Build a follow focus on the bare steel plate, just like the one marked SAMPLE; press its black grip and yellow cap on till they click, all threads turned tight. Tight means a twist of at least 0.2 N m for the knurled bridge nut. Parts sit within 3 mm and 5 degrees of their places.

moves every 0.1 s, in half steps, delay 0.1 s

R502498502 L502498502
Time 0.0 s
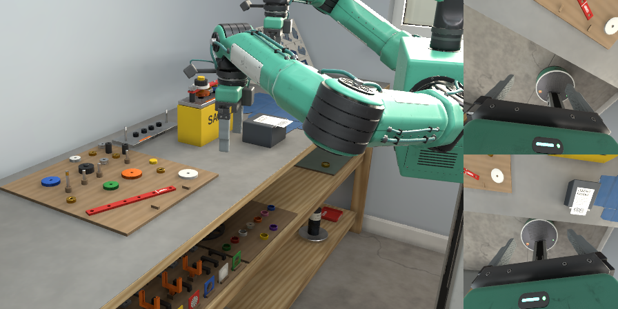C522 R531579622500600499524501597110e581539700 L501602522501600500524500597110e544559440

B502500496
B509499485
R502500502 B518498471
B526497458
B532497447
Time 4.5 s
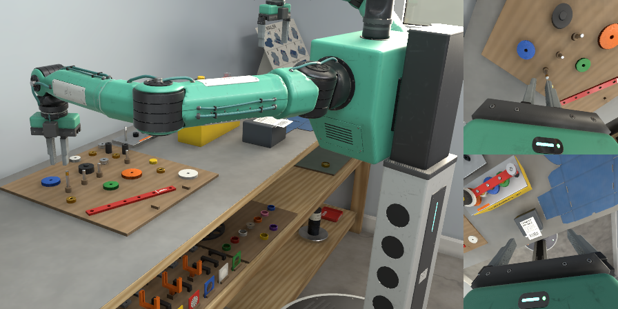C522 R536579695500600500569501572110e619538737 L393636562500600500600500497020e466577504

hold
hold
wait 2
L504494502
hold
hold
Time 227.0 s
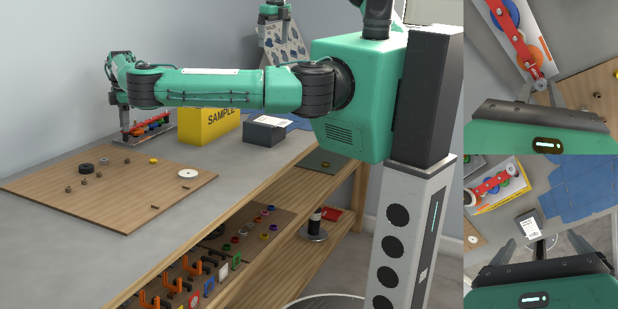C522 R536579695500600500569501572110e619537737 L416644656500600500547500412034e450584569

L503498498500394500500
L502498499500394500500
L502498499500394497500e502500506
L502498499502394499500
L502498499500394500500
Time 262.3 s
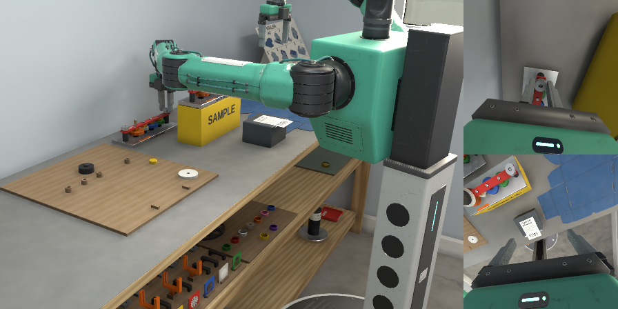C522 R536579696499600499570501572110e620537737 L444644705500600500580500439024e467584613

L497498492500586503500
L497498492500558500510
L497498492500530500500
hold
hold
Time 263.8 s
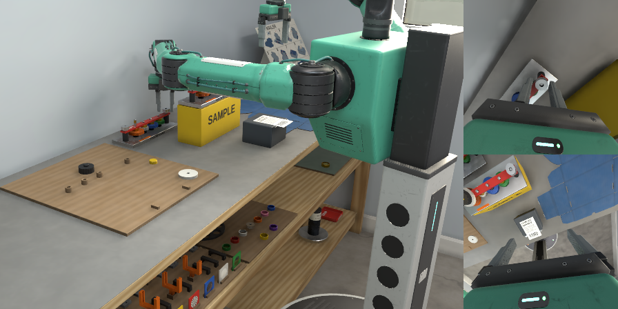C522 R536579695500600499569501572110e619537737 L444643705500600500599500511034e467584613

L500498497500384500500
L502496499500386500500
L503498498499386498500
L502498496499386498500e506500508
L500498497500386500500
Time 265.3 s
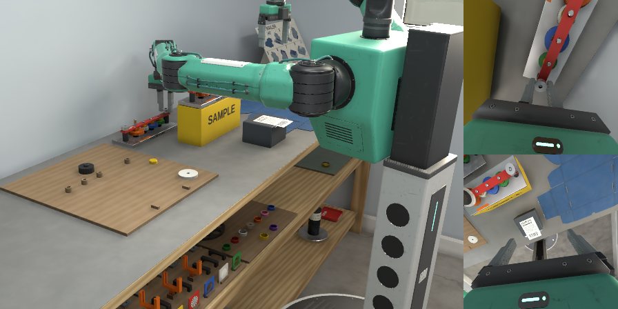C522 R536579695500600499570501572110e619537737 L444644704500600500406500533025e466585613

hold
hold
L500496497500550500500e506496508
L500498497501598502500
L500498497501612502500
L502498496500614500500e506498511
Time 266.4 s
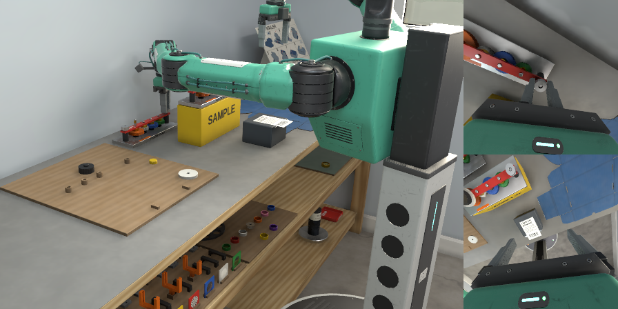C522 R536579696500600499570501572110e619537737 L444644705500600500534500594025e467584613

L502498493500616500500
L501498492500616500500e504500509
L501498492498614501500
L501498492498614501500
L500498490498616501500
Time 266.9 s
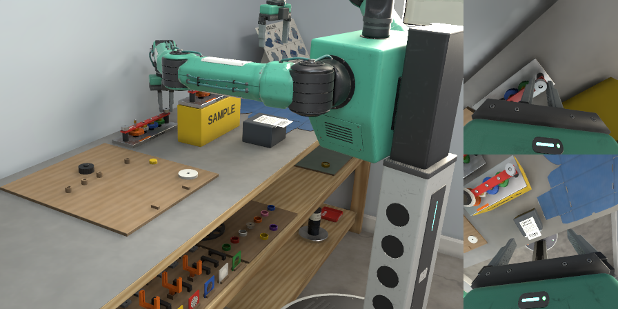C522 R536579696500600499570501572110e620536737 L444644705500600501599500513025e467584614

L500498490498616501500e505500504
L498498491500614503500e504496505
L497498490500614503500e503502508
L496498491498610501500e506500505
L497498492498586501500
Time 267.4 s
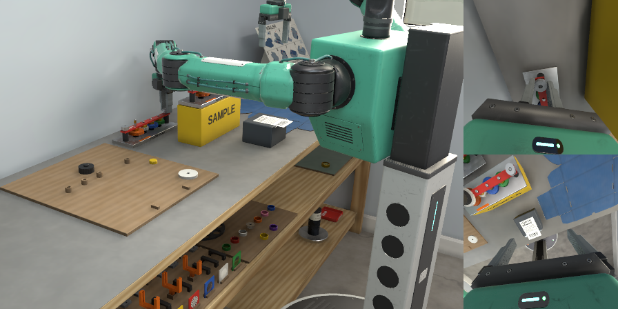C522 R536579696500600499569501572110e619536737 L445644705501600500556500417025e467584614

L497496492500558503510
L497496492501530502500
L499498496500510500500
hold
L503498498500492500500
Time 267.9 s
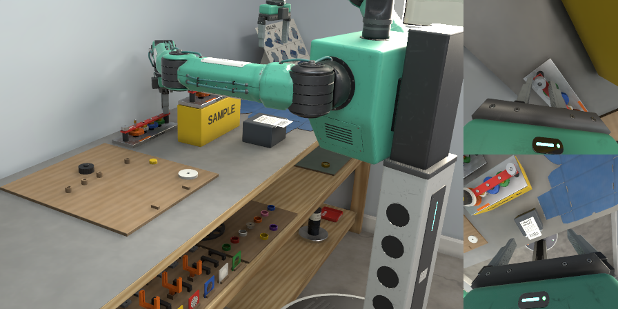C522 R536579695500600500569501572110e619537737 L444644704500600500521500402035e466584613

L502498496500450500500
L500498497500408500500
L500498497500390500500e504500509
L502498499499386498500
L502496499499384498500
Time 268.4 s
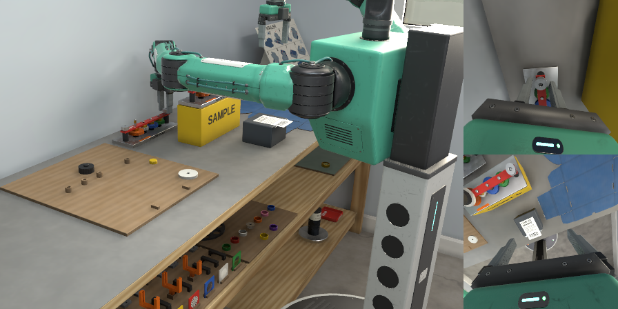C522 R536579695500600499570501572110e619537737 L444644704500600500579500438035e466584613

L503498498500384500500e505502506
L502500496500384500500
L500498497500386500500e506500511
L500500497499386498500
L502496499500386500500
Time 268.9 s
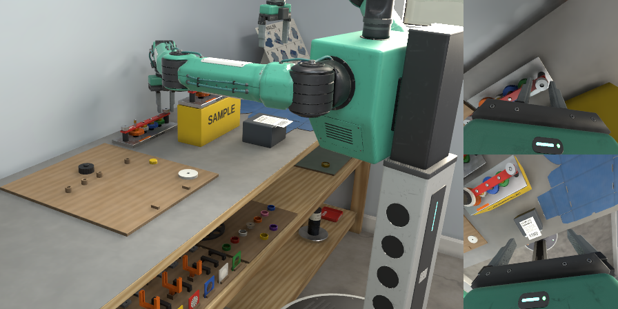C522 R536579695500600500569501572110e619537737 L444644704500600500590500543035e467584613

L503498498500384500500e504500509
L502498496500384500500
L500496497500386500500
L500498497502386499500e503502508
L503498498502386499500
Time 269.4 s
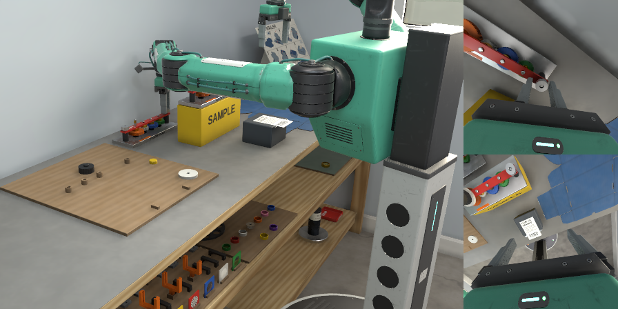C522 R536579695500600499569501572110e619537737 L444644704500600500502500600035e467584614

L502498496500386500500
L500498497499384498500e507498510
L502498499500388500500
L502496499500414500500
L502498496500442500465
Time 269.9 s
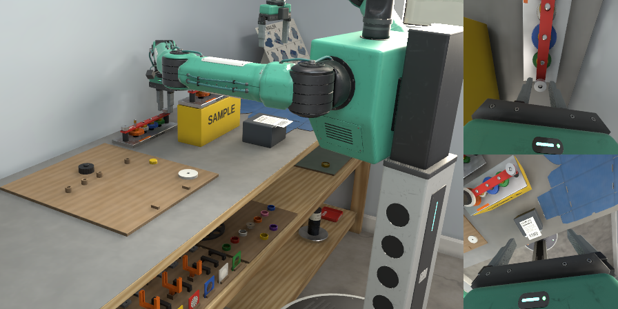C522 R536579695500600499569501572110e619537737 L444644705500600500414500551035e467583614

L500498497500470500500
L500498497500490500500
hold
L500498497500508500500
L500498497501550502500
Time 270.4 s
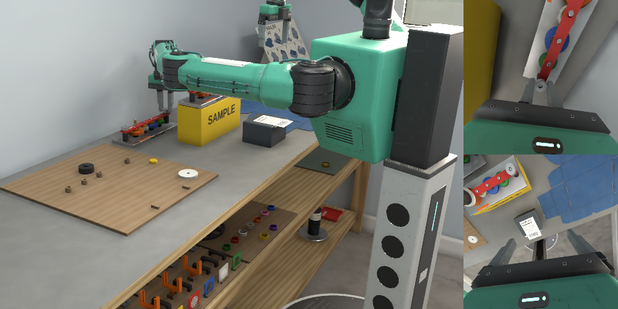C522 R536579695500600499569501572110e619537737 L444644704500600500406500533025e467584614

L500498497501594502500e504502505
L500498497500612500500
L502498496500614500500e506502508
L502498496501614502500
L504498495501614502500e502502506
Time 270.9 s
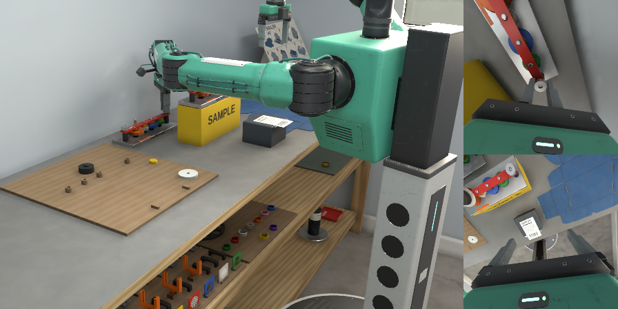C522 R536579696500600499569501572110e619536737 L444644705500600500469500595025e467584614

L504498495500616500500
L504498495500616500500e505500506
L504498492500616500500
L504498492500614500500
L503498490498614501500e504504509
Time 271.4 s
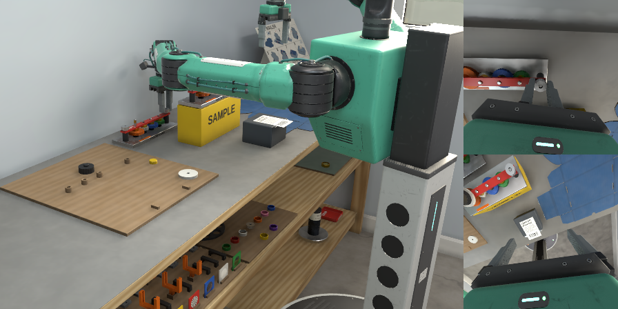C522 R536579696500600499570501572110e620537737 L444644705500600501571500571025e466584613

L503498490498616501500e506500511
L500498490498616501500e506502511
L500498490498614501500e506502511
L500498490498614501500e506500511
L498498491498614501500e507502510
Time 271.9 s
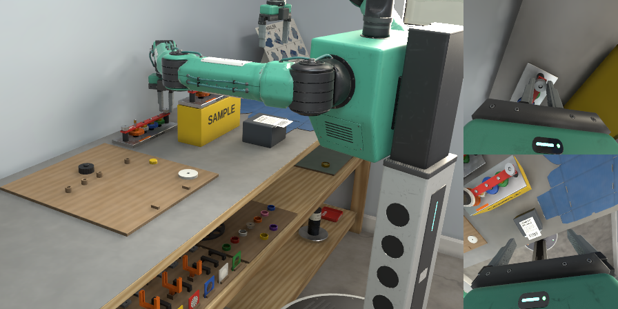C522 R536579696500600499570501572110e620536737 L444644705501600501595500469025e467584613

L497498490500614503500e504504505
L497498490500610503500e503502508
L496498491500588503500e504498505
L496498491500560503510
L494498492500530503500
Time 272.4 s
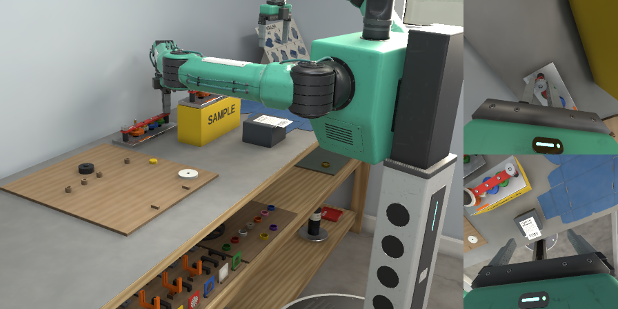C522 R536579696499600499570501572110e619537737 L445644705501600500529500404025e467584614

L498498494
hold
hold
hold
hold
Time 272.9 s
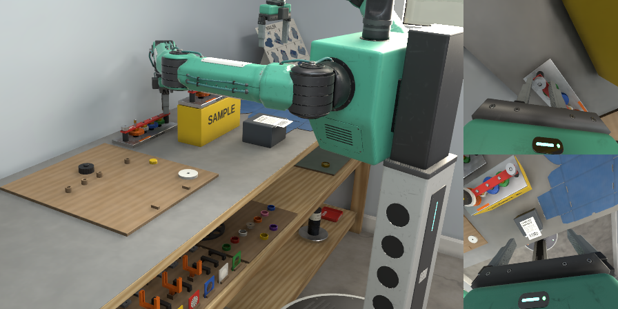C522 R536579695500600499569501572110e619537737 L444644704500600500522500402035e466584613

hold
L502498499500452500500
L502498499499402498500
L500498497499386498500e508502507
L500498497500386500500
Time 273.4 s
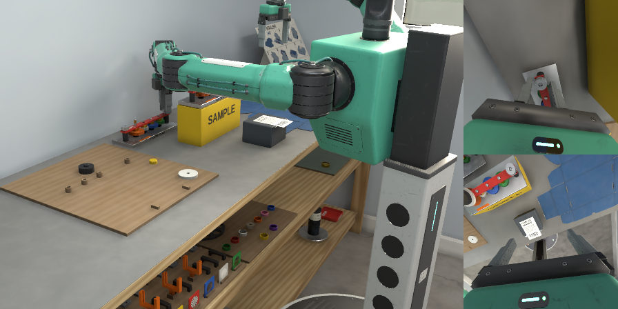C522 R536579695500600499569501572110e619537737 L444644704500600499564499423035e467584614

L500498497500386500500
L502498496500384500500e504500505
L502496499500384500500
L502496499500386500500
L503500498499386498500
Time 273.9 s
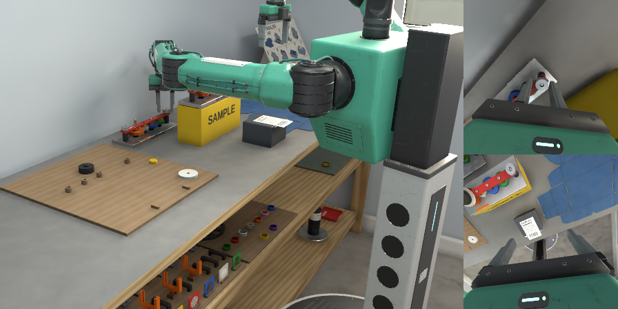C522 R536579695500600499570501572110e619537737 L444644705500600500597500522035e467584613

L502498496500386500500e504498505
L500498497500386500500
L500496497500384500500
L503498498502384499500e503504508
L500498497500386500500
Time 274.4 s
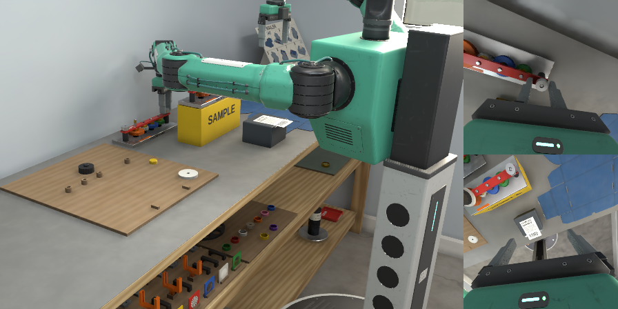C522 R536579695500600499569501572110e619537737 L444644704500600500524500597035e467584614

L500498497500386500500
L503500498500386500500e505502504
L503498498502384499500
L500496497502390499500
L500498497499414498500e508498507
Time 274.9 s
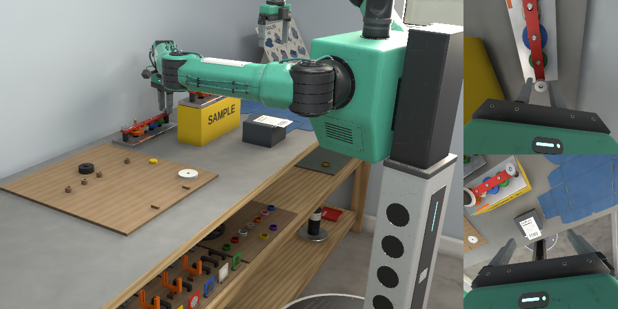C522 R536579695500600499569501572110e619537737 L444644704500600500425500566035e466584613

L502498499500440500465
L502496499500470500500
L502498496500490500500
hold
L500498497500510500500
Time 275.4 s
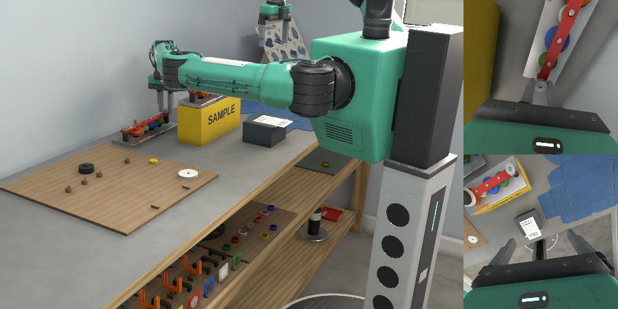C522 R536579695500600499570501572110e619537737 L444644705500600500405500532025e467584613

L500498497500550500500
L500498497501592502500
L500498497501612502500e504500509
L502498496500614500500
L502498496501614502500
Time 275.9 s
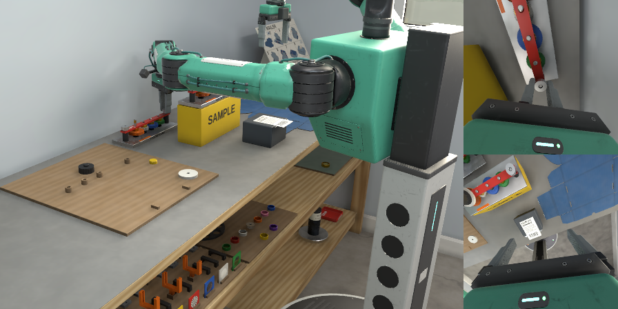C522 R536579695500600499569501572110e619536737 L444644705500600500449500586024e467584614

L504498495501616502500
L504498495500616500500e505500504
L502498493500614500500
L502498493500614500500
L502498493500616500500e505498506
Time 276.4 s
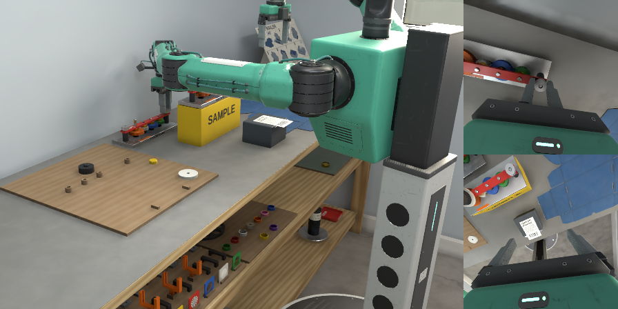C522 R536579696500600499570501572110e620537737 L444644705500600500553500585024e467584613

L501498492500616500500
L501498492498614501500
L501498492498614501500
L500498490498616501500e506502508
L500498490498616501500e506500508
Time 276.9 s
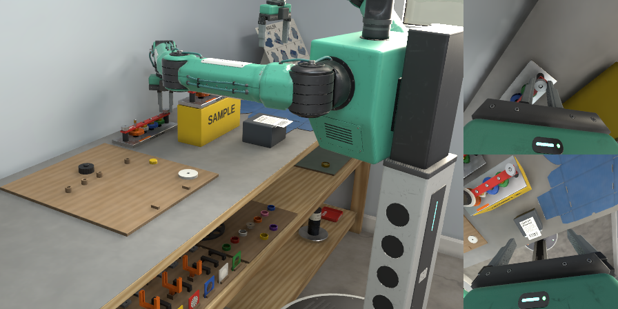C522 R536579696500600499569501572110e620537737 L444644705500600500600500490024e467585614

L498498491500614503500e504500509
L498498491500614503500e504500502
L498498491501610502500e502502506
L497498492498586501500e506500505
L497498492498558501510
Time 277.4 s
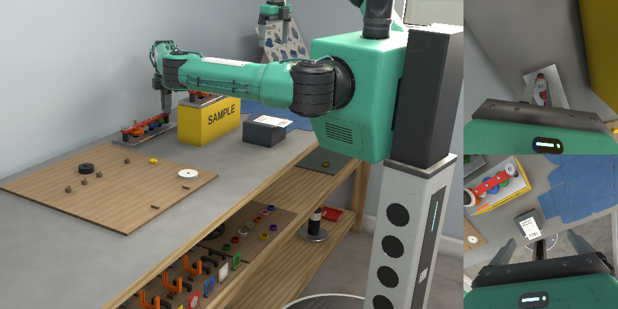C522 R536579696500600499570501572110e619537737 L445644705501600500540500408024e467584614

L497498492501530502500
L499498496501510502500
hold
L503498498500492500500
L503498498500454500500
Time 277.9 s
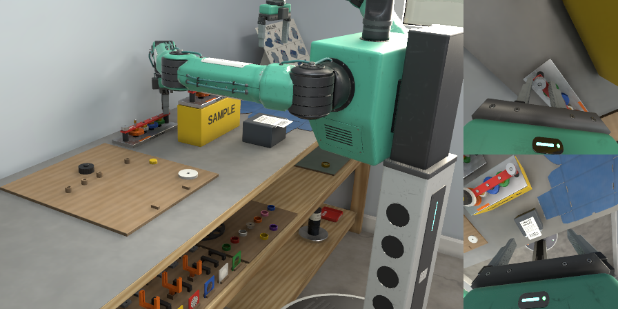C522 R536579695500600499569501572110e619537736 L444644704500600500522500402034e466584613

L500498497499414498500
L500498497499398498500e508502511
L502498499500394500500
L502498499500392500500
L502500496500394500500e503500508
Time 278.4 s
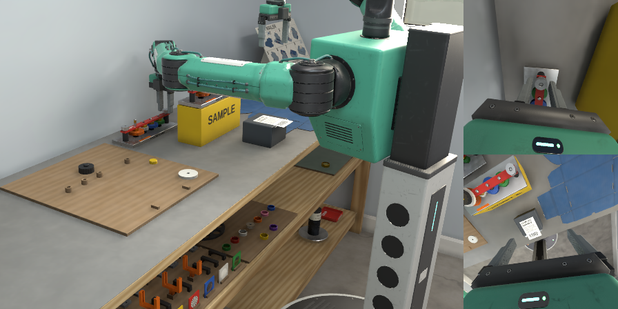C522 R536579695500600500569501572110e619536737 L444644705500600500588500452034e467584613

L502498496500394500500
L500496497500394500500
L502496499499394498500
L503498498499394498500e507498510
L503498498500394500500
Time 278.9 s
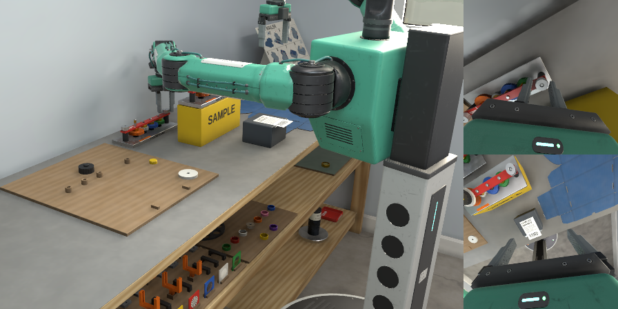C522 R536579695500600499569501572110e619537737 L444644704500600500587500549034e467585614

L500496497500396500500
L500498497500416500500
L500498497500442500465
L502498499500470500500
hold
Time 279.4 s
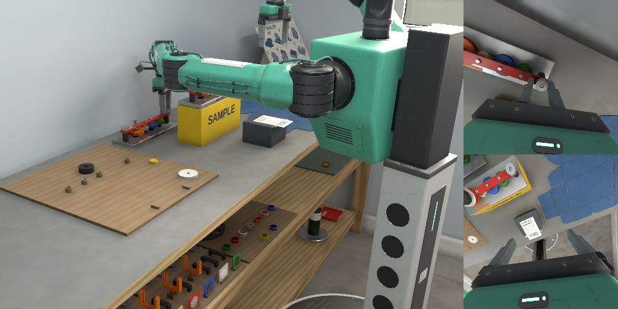C522 R536579695500600499570501572110e619537737 L444644705500600500529500596025e467585614

L501498494
L501498494500508500500
L501498494502542499500e502496503
L501498494502578499500
L501498494501592502500
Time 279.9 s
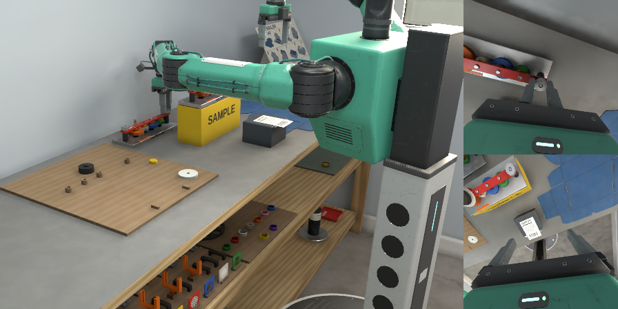C522 R536579695500600499569501572110e619537737 L444644705500600500547500588024e467584614

L500498493501596502500
L500498493500598500500e505498506
L500498493498598501500
L500498493498596501500
L500498493500596500500
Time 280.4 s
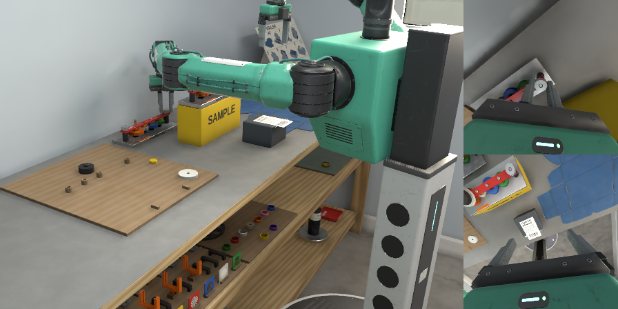C522 R536579695500600499570501572110e619537737 L444644705500600500598500518025e467584613

L499498496500598500500
L499498496501596502500e504500509
L500498497501580502500
L500498497501558502500
L502498499500530500500
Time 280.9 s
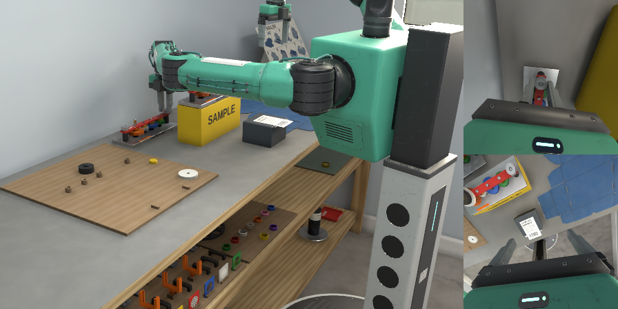C522 R536579695500600499569501572110e619536737 L444644704500600500580500441025e467584613

L503498498500510500500
hold
L503498498500502500500
hold
L503498498500508500500
L503498498500544500500
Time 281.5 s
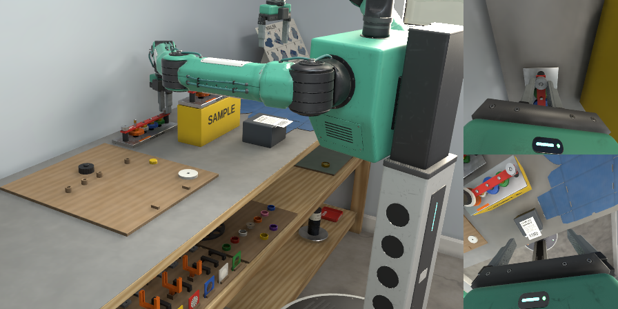C522 R536579695500600499569501572110e619536737 L444644704500600500575500434024e467584613

L503498498500578500500e506500511
L503498498500576500500
L505498496500558500500
L504498495500534500500
hold
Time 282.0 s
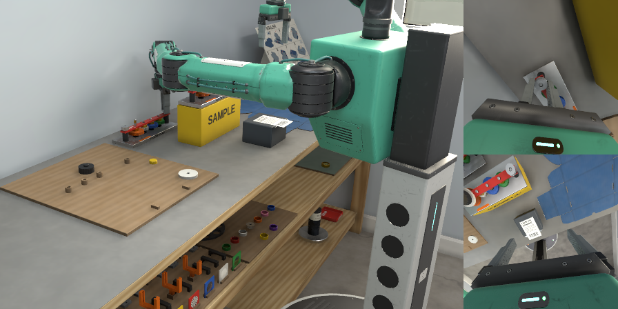C522 R536579695500600499570501572110e619537737 L444644705500600500532500405025e467584614

hold
L502498496500500500500
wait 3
L502498496500500500510
hold
hold
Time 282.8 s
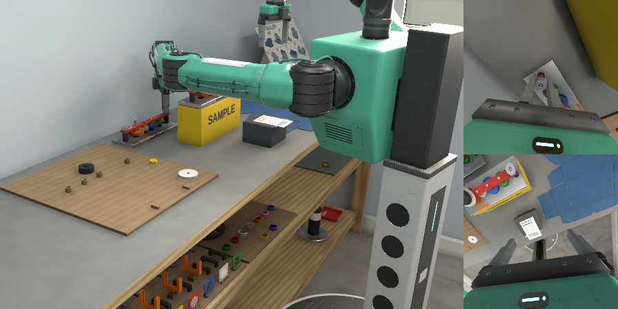C522 R536579695500600499569501572110e619537737 L444644705500600500527500404030e467584614

hold
L500496497
L500488497
L501474494
L501454492
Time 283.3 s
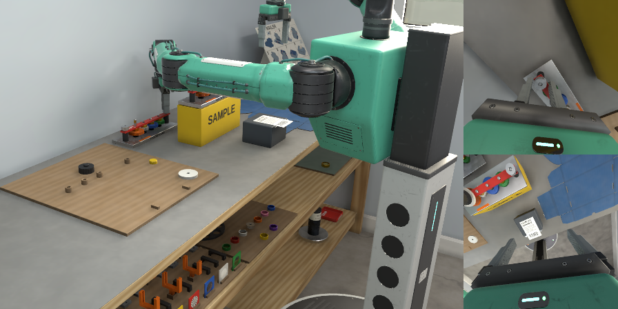C522 R536579695500600499569501572110e619537737 L444643704500600500527500404035e467584614

L504436489500500500533
L508418471500496500500
L513406448500492500500e473454453
L519416421500490500500e462458426
L524432402500488500500e459472408
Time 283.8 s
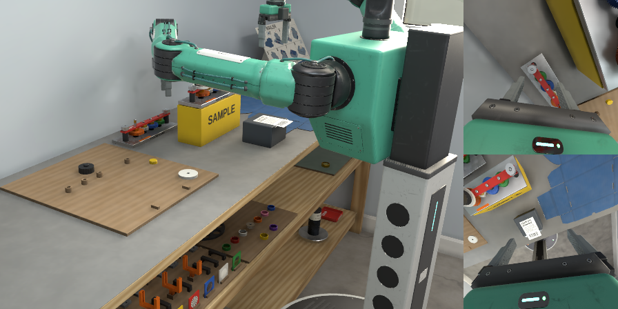C522 R536579695500600499569501572110e619537737 L446623696500600500531500405068e462575606

L529450391499486498500e462486399
L531464387499486498500e468490397
L531478384499484498500e474496395
L531492382499484498500e480502393
L531506382499484498500
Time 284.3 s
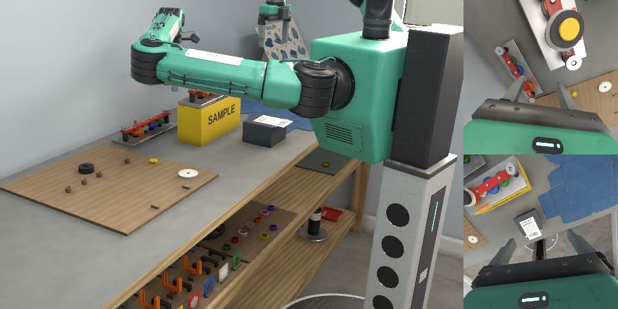C522 R536579695500600499570501572110e619537737 L454612666499600501543501410068e452570577

L533520383499484498500
L532532386499486498500
L531538387499486498500
L530544390498484497500
L530548393499484498500e518518394
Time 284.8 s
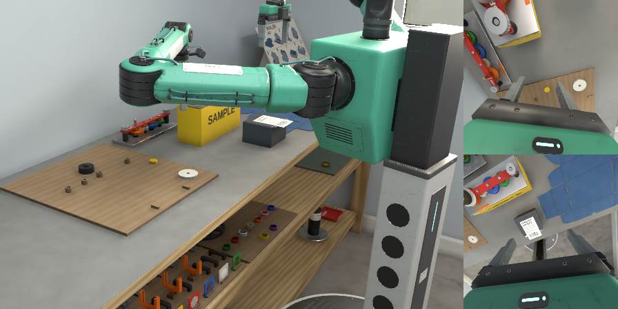C522 R536579695500600499569501572110e619537737 L462620635499600501556501417068e451575546

L530552393499486498500
L531554394499486498500
L529558398499486498500
L529558401499488498500
L524556415498490501500
